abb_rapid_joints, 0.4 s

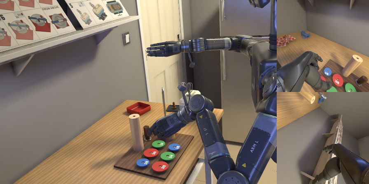R joints 71 81 -62 125 17 -30 -15, 530 -333 425, 92 -38 0, 38 92 3, 96, tips 15 -12 123, 21 106 124, 4 106 125, -13 107 122, -28 104 102. L joints 29 34 -38 137 8 -94 105, 441 123 200, 45 -52 -73, -76 -65 -1, 51, tips 15 -2 124, 15 -92 126, 6 -44 74, -10 -40 66, -22 -39 60. Torso joints 341. Base. Camera 196 1092 751, 29 -89 -35, -96 -26 -12
T_ROB_R: MoveAbsJ [71.5,81.4,-61.8,125.1,17.3,-29.6,-15.4], vmax, fine, tool0;
T_ROB_R: g_MoveTo 96.0;
T_ROB_R: Set_thumb [15.0,-12.1,123.1];
T_ROB_R: Set_index [21.1,105.7,124.2];
T_ROB_R: Set_middle [4.0,106.4,125.3];
T_ROB_R: Set_ring [-12.5,106.7,121.6];
T_ROB_R: Set_little [-28.1,104.4,102.2];
T_ROB_L: MoveAbsJ [28.9,33.7,-37.8,136.9,7.9,-94.1,105.4], vmax, fine, tool0;
T_ROB_L: g_MoveTo 51.2;
T_ROB_L: Set_thumb [14.9,-1.7,124.3];
T_ROB_L: Set_index [15.1,-92.1,125.8];
T_ROB_L: Set_middle [5.9,-43.8,74.4];
T_ROB_L: Set_ring [-9.9,-39.8,66.3];
T_ROB_L: Set_little [-21.6,-38.8,59.9];
Set_torso [340.8];
Set_base [0.0,0.0,0.0];

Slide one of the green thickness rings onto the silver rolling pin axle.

T_ROB_R: MoveAbsJ [80.0,76.2,-62.0,113.7,60.2,-49.4,-16.0], vmax, fine, tool0;
T_ROB_R: Set_thumb [14.9,-12.0,123.1];
T_ROB_R: Set_middle [3.9,106.3,125.3];
T_ROB_R: Set_ring [-12.6,106.7,121.6];
T_ROB_R: Set_little [-28.1,104.3,102.2];
T_ROB_L: MoveAbsJ [26.0,25.6,-50.9,126.0,-5.1,-91.3,107.0], vmax, fine, tool0;
T_ROB_L: g_MoveTo 51.5;
T_ROB_L: Set_thumb [15.3,-1.5,124.8];
T_ROB_L: Set_index [15.2,-92.2,125.8];
T_ROB_L: Set_middle [5.9,-43.8,74.5];
T_ROB_L: Set_ring [-10.0,-39.8,66.4];
T_ROB_L: Set_little [-21.3,-38.8,59.9];
Set_base [-0.1,-0.1,0.0];
